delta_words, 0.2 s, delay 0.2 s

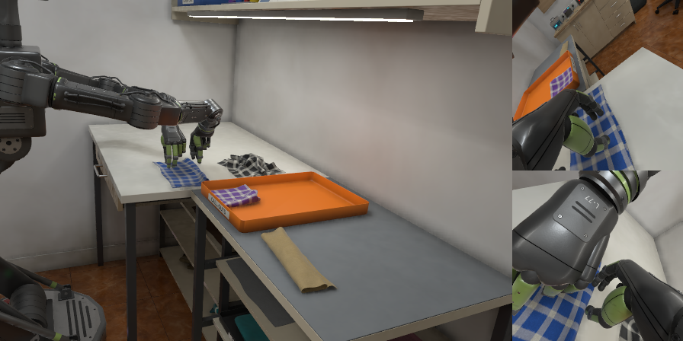R -183 463 1555, 2 100 1, -39 0 92, 35, tips 15 22 124, 24 71 125, 6 71 125, -10 40 66, -21 39 59. L -276 470 1497, 1 100 -1, -44 1 90, 35, tips 15 -22 124, 24 -72 125, 7 -72 125, -10 -40 66, -21 -39 60. Base. Camera 1318, 2 30 95, 100 -7 0

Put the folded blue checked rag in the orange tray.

R left 1 down 2 away 4 ccw 2 open 1t500500500r500500499l501500500 L right 2 down 1 near 3 cw 2 open 1t500501500i500499500m499500500r500500500l501500500 B500500500
